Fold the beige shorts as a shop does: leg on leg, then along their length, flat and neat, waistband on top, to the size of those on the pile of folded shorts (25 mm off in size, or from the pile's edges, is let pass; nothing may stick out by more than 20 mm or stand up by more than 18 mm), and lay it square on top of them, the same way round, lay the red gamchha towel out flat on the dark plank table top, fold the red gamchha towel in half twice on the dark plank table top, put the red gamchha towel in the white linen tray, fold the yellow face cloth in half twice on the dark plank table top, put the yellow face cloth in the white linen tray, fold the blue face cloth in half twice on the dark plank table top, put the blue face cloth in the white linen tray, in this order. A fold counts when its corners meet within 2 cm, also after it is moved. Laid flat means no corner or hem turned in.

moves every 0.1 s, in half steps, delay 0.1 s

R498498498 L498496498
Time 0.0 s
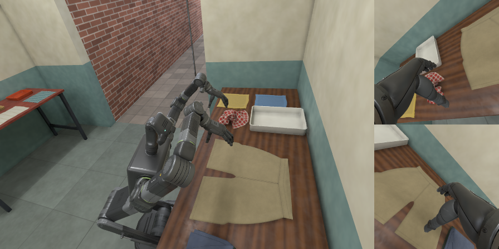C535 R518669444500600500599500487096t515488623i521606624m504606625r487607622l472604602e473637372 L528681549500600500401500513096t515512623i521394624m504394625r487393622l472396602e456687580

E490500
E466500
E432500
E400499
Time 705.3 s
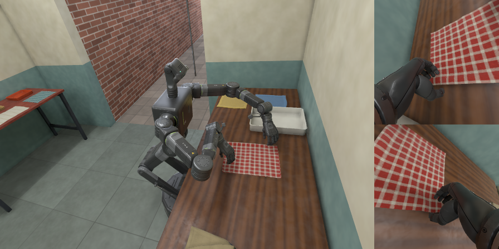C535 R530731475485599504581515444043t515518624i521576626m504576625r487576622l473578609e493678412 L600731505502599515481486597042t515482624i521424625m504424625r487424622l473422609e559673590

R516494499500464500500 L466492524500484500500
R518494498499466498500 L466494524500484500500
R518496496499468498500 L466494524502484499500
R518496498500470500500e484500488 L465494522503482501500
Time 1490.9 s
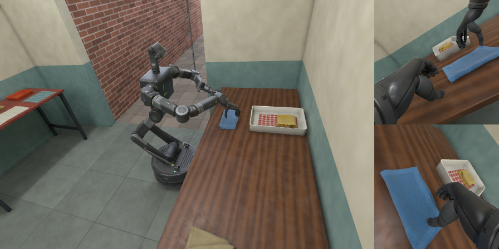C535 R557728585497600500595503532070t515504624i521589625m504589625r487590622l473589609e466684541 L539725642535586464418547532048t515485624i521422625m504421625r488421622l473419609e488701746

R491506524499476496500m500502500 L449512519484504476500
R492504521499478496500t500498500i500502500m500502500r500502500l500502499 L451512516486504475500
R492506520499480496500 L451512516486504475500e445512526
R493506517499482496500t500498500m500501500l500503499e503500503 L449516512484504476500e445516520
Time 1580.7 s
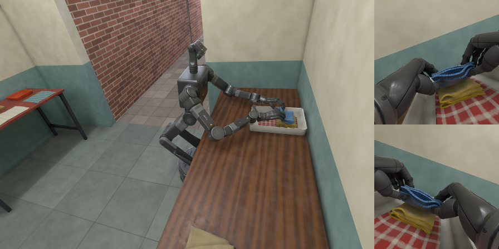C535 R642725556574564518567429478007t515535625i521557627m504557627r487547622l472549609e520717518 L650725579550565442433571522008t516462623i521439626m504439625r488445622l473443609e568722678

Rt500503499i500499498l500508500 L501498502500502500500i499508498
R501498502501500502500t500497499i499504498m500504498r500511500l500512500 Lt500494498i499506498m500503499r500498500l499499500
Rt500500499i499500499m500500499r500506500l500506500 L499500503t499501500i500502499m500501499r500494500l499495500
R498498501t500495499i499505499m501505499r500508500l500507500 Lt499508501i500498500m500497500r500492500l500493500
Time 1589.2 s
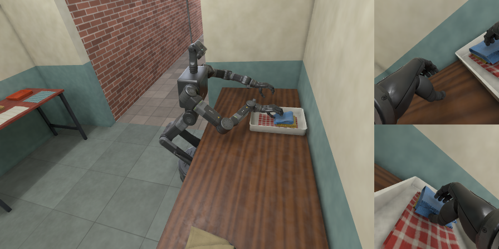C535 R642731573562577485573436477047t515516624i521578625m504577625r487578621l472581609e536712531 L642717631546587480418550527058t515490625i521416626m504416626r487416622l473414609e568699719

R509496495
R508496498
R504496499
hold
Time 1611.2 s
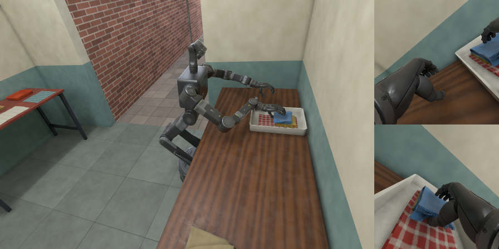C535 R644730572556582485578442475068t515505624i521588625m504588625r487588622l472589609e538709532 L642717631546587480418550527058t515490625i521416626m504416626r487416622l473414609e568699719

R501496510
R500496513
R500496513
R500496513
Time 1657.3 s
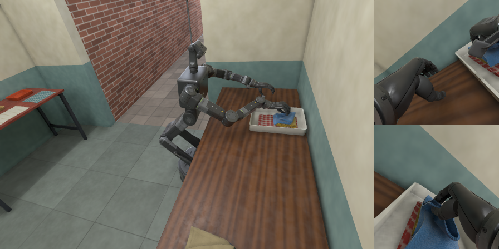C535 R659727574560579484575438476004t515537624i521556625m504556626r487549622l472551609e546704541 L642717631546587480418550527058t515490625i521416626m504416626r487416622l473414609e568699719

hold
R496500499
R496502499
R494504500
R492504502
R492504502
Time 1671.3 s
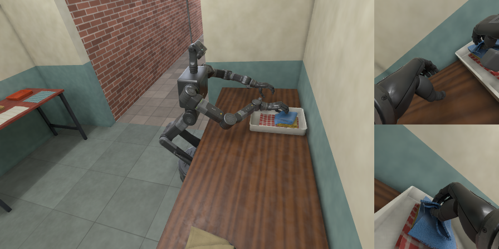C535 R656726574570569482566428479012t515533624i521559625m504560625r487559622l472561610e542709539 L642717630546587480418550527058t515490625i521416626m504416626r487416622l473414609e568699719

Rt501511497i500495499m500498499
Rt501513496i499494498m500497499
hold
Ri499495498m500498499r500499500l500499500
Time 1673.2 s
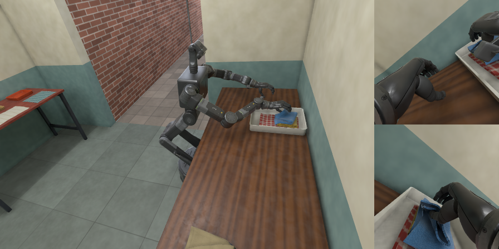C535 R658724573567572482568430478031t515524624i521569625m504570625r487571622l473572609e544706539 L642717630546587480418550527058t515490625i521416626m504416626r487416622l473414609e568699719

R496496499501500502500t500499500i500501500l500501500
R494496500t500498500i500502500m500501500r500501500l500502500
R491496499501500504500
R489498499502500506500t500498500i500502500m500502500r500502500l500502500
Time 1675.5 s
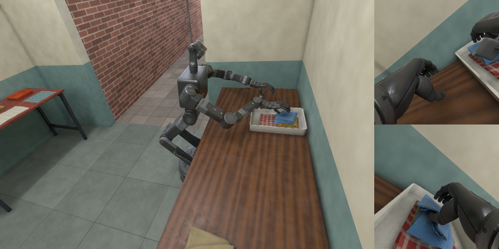C535 R655726574563576484572435476040t515519624i521575625m504574625r487575622l472577609e543707539 L642717630546587480418550527058t515490625i521416626m504416626r487416622l473414609e568699719

R506500494
R506498494
R505498496499500498500i500499500l500499500
hold
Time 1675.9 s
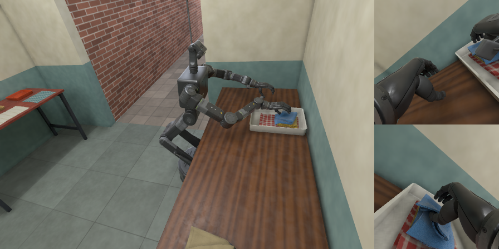C535 R656726573563576484572435476040t515519624i521575625m504574625r487575622l472577609e544707539 L642717630546587480418550527058t515490625i521416626m504416626r487416622l473414609e568699719

R499496498499500496500
R499494498498500494500
hold
R497496499
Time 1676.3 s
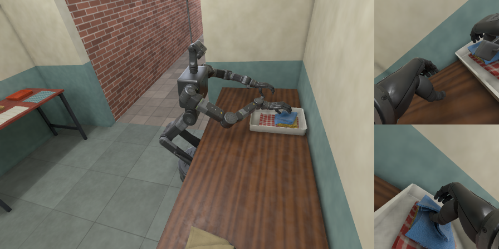C535 R657726573564575483571434477040t515519624i521574625m504574625r487575622l472577609e544707539 L642717630546587480418550527058t515490625i521416626m504416626r487416622l473414609e568699719

hold
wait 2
R497498499t500502500i500499500r500496500l500496500
R496498499t501507499i500497500m500498500r500494500l500494500
R496500499499500498500t500504500i500497500m500496500r500497500l500498500
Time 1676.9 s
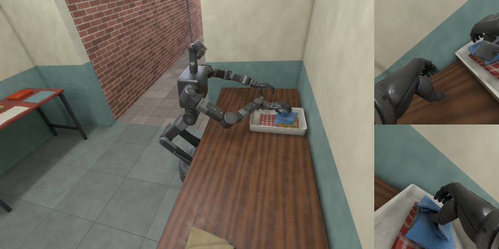C535 R657726573565574483571433477039t515520624i521573625m504574625r487573622l472574609e544707539 L642717630546587480418550527058t515490625i521416626m504416626r487416622l473414609e568699719

R494500500t500503500m500499500r500497500l500497500
R494500500t500500501i500498500m500499500l500499500
R494498500499498498500t500503500i500495500m500495500r500497500l500497500
R493500498t500504500m500495500
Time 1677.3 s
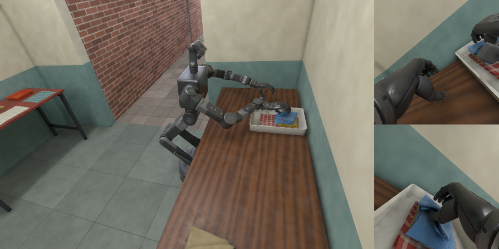C535 R656726573565574482570432477032t515524624i521570625m504571625r487568622l472571609e543707539 L642717630546587480418550527058t515490625i521416626m504416626r487416622l473414609e568699719

R493500498499500498500t500505500i500495500m500495500r500496500l500496500
R494500500t500501500i500499500m501500500r500495500l500495500
R494500502499500498500t500505499i500497500m500498500r500495500l500494500
R494500500t499504500i500497500m500495500r500498500l500497500
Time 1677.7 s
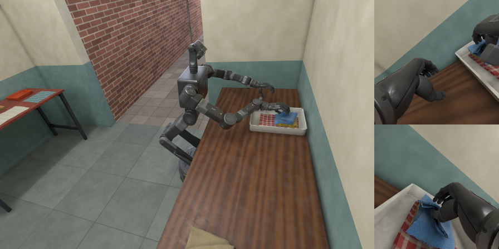C535 R655727573566573482569432478023t516528624i521565625m504567625r487563622l472566609e542708539 L642717630546587480418550527058t515490625i521416626m504416626r487416622l473414609e568699719

R494500500499500498500t500503500i500498500m500499500r500498500l500498500e501496496
R494500500t500499500i500498500m500499500r500498500l500498500
R494498500499500498500t500504500i500496500m500495500r500497500
Rt500504499i500498499m500498499r500497500l501497500
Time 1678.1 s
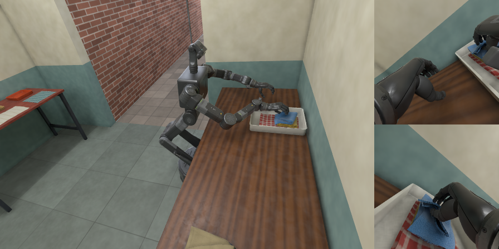C535 R655727573567572482569431478017t515531624i521562625m504564625r487561622l472562609e542708538 L642717630546587480418550527058t515490625i521416626m504416626r487416622l473414609e568699719

R496500499t500501500i500498500m500499500r500499500l501499500
Rt500499500m500499500r500498500l500498500
Rt500505499i500497500m500498500r500496500l500497500
R497496499t501511497i500494498m500496499
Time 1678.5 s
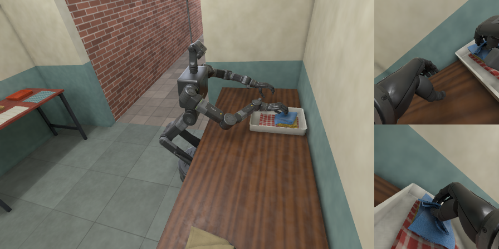C535 R654728573567572482569430478012t515533624i521559625m504561625r487558622l472560609e542708538 L642717630546587480418550527058t515490625i521416626m504416626r487416622l473414609e568699719

Rt501513496i500493498m500496499l500497500
Rt501510497
Rr500499500
Rm500498499l500499500
Rt500507498r500498500l500499500
R497496499t500504499i499496499m500498500l500499500
R499492498t500503499i500497499m500499500
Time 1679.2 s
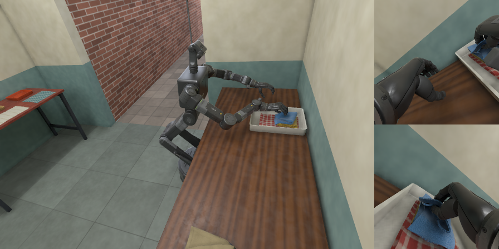C535 R654727573567572482569430478004t516539623i521557625m504557624r487553622l472556609e542708538 L642717630546587480418550527058t515490625i521416626m504416626r487416622l473414609e568699719

R499486498t500501500l500499500
R499480498t500501500i500498499
R499476496t499500500
R501476496i500499500
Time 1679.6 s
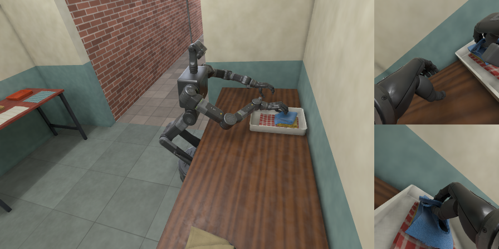C535 R654725573567572482569431478005t515538624i521557625m504557625r487553622l472555609e542708538 L642717630546587480418550527058t515490625i521416626m504416626r487416622l473414609e568699719

R501476496t500499500
R501476496m500500501
R501474496
R500474494
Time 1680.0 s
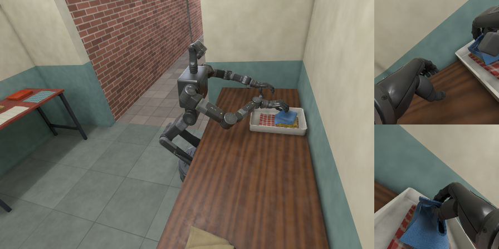C535 R655721572567572482569430478006t515536624i521557625m504557625r487553622l472554609e543706537 L642717630546587480418550527058t515490625i521416626m504416626r487416622l473414609e568699719

R500472494r500499500
R500472494
R500472494
R499474492
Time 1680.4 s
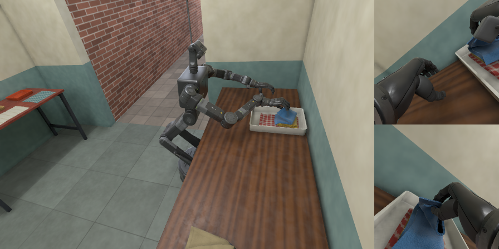C535 R656716572567572482569431478006t515536624i521557625m504557626r487552622l472554609e544704536 L642717630546587480418550527058t515490625i521416626m504416626r487416622l473414609e568699719

R498482492
R494490496
R489498497
R484504501
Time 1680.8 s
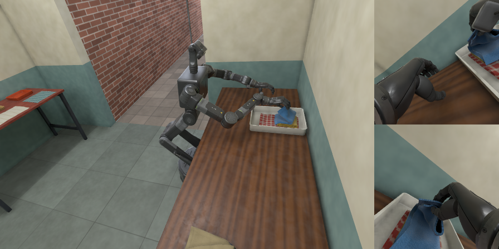C535 R655713570567572482569431478006t515536624i521557625m504557626r487552622l472554609e544703535 L642717630546587480418550527058t515490625i521416626m504416626r487416622l473414609e568699719

R480510502e493506492
R478512505e492506494
R480512502e492508494
R482514504
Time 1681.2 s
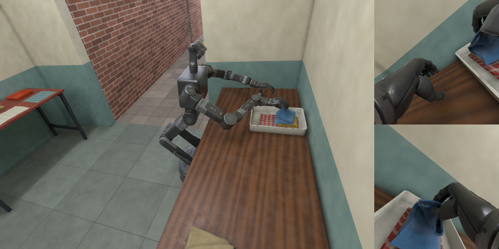C535 R652715571567572482568430478006t515536624i521557625m504557626r487552622l472554609e542704533 L642717631546587480418550527058t515490625i521416626m504416626r487416622l473414609e568699719

R484514503
R484514503
R484516503
R486516502
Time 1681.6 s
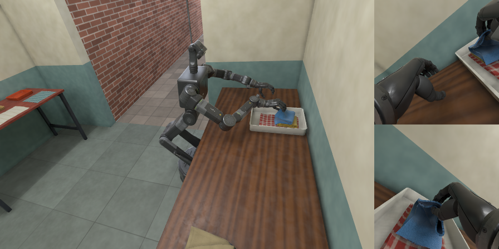C535 R649719572567572482569430478006t515536624i521557625m504557626r487552622l472554609e541707533 L642717631546587480418550527058t515490625i521416626m504416626r487416622l473414609e568699719

R488516502
R488516502
R489518504
R490516503
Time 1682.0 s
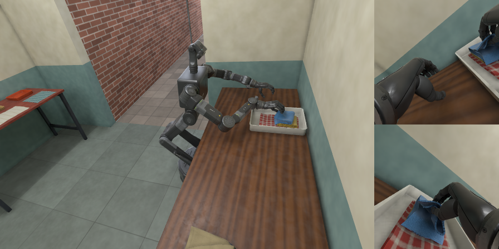C535 R647722573567572482569430478006t515536624i521557625m504557626r487552622l472554609e539709533 L642717630546587480418550527058t515490625i521416626m504416626r487416622l473414609e568699719

R492516502
R494512502
R494508500
hold
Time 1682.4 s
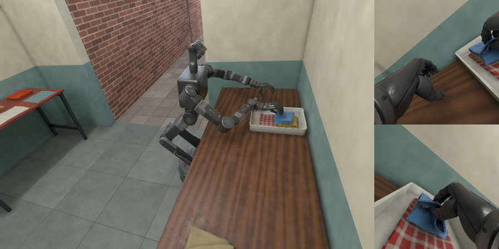C535 R646726573567572482569430478006t515536624i521557625m504557626r487552622l472554609e538711533 L642717631546587480418550527058t515490625i521416626m504416626r487416622l473414609e568699719

R497498499
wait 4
R497498499
R497500497501500502500
R494504496501500504500
R494506496503502503500
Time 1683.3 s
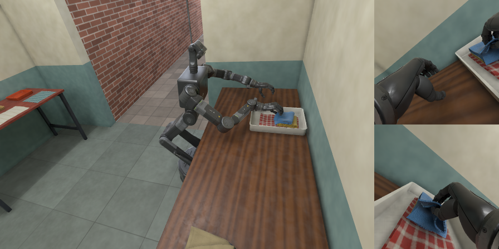C535 R646726573567572482569431478006t515536624i521557625m504557626r487552622l472554609e537711533 L642717630546587480418550527058t515490625i521416626m504416626r487416622l473414609e568699719

R494506496503502503500
R494506496502500506500
R494506496502500506500
R496504495502500506500e502494493
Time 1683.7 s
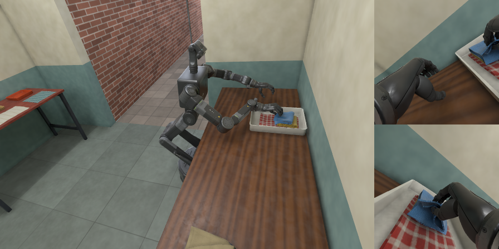C535 R645728573564575483571434477006t515536624i521557625m504557626r487552622l472554609e537712533 L642717631546587480418550527058t515490625i521416626m504416626r487416622l473414609e568699719

R496504495e503494495
R496502495501500502500
hold
hold
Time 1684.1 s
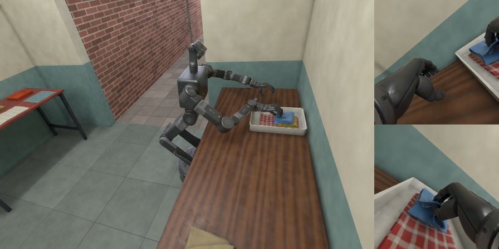C535 R645729572562576483573436476006t515536624i521557625m504557626r487552622l472554609e537711532 L642717630546587480418550527058t515490625i521416626m504416626r487416622l473414609e568699719

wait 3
R499496498r500501500
Rt500499500i500502500m500501499r500504500l500503500
R501494497501500502500t500496500i500505500m500504499r500508500l500507500
R501494497t500497500i500504500m500503500r500508500
R503492497501500502500t500494500i500506500m500507500r501508500l500507500
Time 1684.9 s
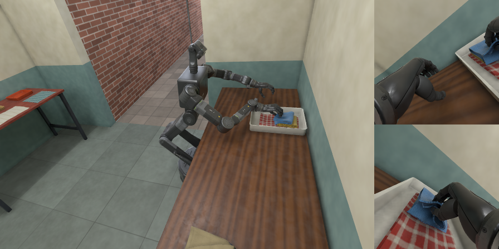C535 R645729572562577484573436476009t515534624i521559625m504559625r487556622l472558609e537711532 L642717631546587480418550527058t515490625i521416626m504416626r487416622l473414609e568699719

R503494497501500502500t500497500i500503500m500503500r500505500l500506500
R503494497501500502500t500494500i500506500m500506500r500507500l501508500
R503494497501500502500t500497500i500503500m500503500r500504500l500505500
R503492497501500502500t500494500i500506500m500506500r500506500l500506500
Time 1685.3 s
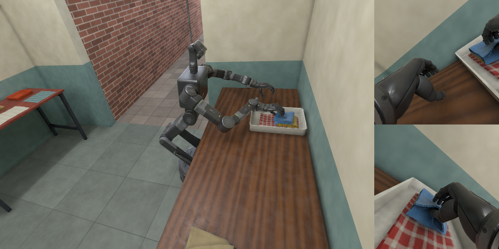C535 R646728571561578484574437476021t515529624i521565625m504565625r487565622l472567609e538710532 L642717630546587480418550527058t515490625i521416626m504416626r487416622l473414609e568699719

Rt500497500i500503500m500503500r500503500l500503500
R501494497501500502500t500495500i500504500m500504500r500505500l500505500
Rr500503500
hold
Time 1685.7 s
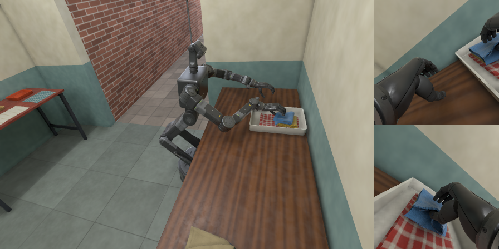C535 R647728571560579484575438476031t515524624i521570625m504570625r487570622l472572610e539709532 L642717630546587480418550527058t515490625i521416626m504416626r487416622l473414609e568699719

hold
hold
R496496501i500501500m500501500r500501500
R494496502t500498500i500502500m500502500r500502500l500502500
R489496504
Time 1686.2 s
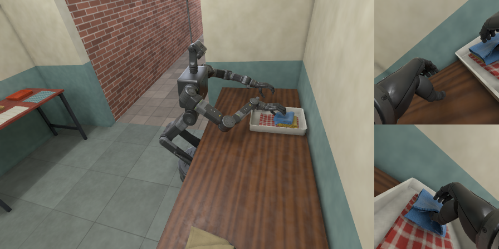C535 R647727571559579484575438476036t515522624i521572625m504572625r487573622l472575610e539709532 L642717630546587480418550527058t515490625i521416626m504416626r487416622l473414609e568699719

R486496502503500501500t500497500i500503500m500502500r500502500l500502500
R484496503
R486496502t500497500i500503500m500503500r500502500l500502500
R486496502
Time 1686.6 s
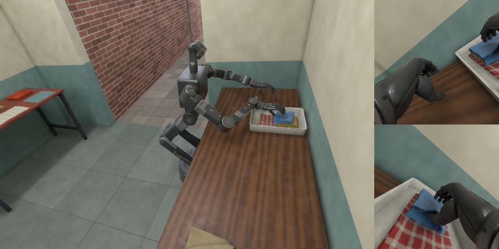C535 R644727572559579485575439475041t515519624i521575625m504574625r487575622l472577610e538709532 L642717630546587480418550527058t515490625i521416626m504416626r487416622l473414609e568699719

R486494502t500498500i500502500m500503500r500503500l500503500
R486496502501500502500
R486494502t500498500i499502500m500502500r500503500l501503500
R486494502
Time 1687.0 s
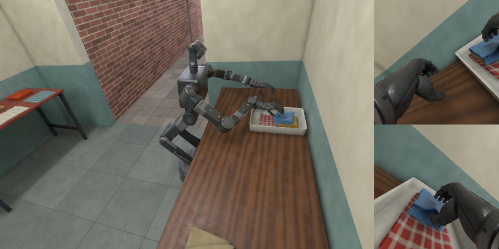C535 R642726573558580485576440475046t514517624i521577625m504578625r487578622l472580610e537710531 L642717630546587480418550527058t515490625i521416626m504416626r487416622l473414609e568699719

R485494500t501497500i500502500m500502500r500502500l500502500
R485494500501498502500
R485492499t500497500i500503500m500502500r500502500l500502500
R486492496501500502500
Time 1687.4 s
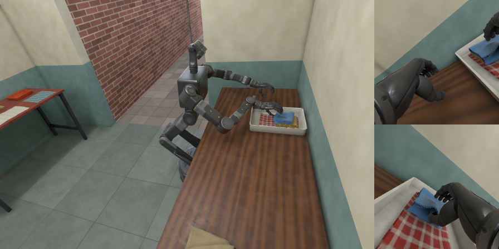C535 R640726573558580486577441475051t515514624i521579625m503580625r487580622l472583610e537710530 L642717631546587480418550527058t515490625i521416626m504416626r487416622l473414609e568699719

R486492496t500498500i500502500m501502500r500502500l500502500
R488494495i500502500m501502500r500502500e499494490
R488494495t500498500i500502500m500503500r500502500l500502500
R487494494i500502500r500502500
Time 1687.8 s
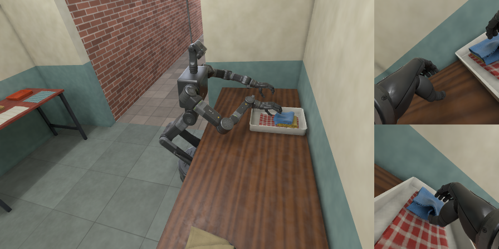C535 R637725573557581486577441475056t515512624i521582625m504582625r487583622l472585610e536710529 L642717630546587480418550527058t515490625i521416626m504416626r487416622l473414609e568699719

R486494490501500502500t500498500m500502500r500502500l500502500
R486494488t500498500i500502500m500502500r500502500
R487494485t500498500i500502500r500502500l500501500
R487496485t500497500i500502500m500502500r500502500l500501500
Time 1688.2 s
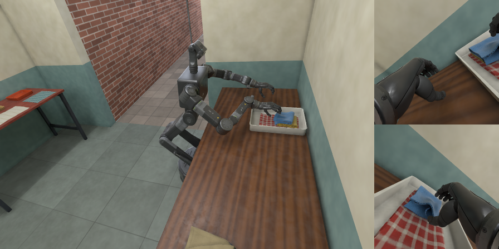C535 R635724571557581486577442475060t515509624i521585625m504585625r487585622l472588610e535710526 L642717630546587480418550527058t515490625i521416626m504416626r487416622l473414609e568699719

R488494481501500502500l500501500
R487494479t500497500i500502500m500502500r500502500l500502499
R487494479i500502500
R488496481i500502500m500502500r500502500
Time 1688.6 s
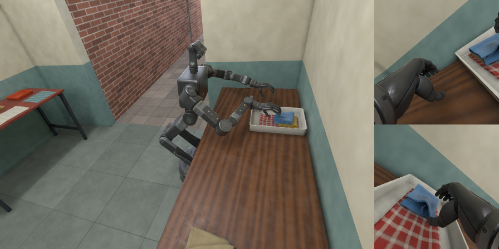C535 R633723568556582486578443475066t515506624i521587625m504587625r487587622l472588610e533710523 L642717630546587480418550527058t515490625i521416626m504416626r487416622l473414609e568699719

R491496486l500503499
R494496494
R497498497
hold
